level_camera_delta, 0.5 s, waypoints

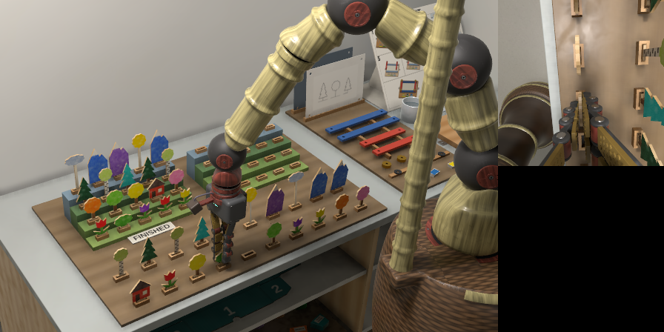R -14 1104 1321, 0 100 0, -58 0 82, 3. Base. Camera 1155, 2 55 84, 100 -4 0

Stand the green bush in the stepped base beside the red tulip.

R506423532500500500497 B500500500
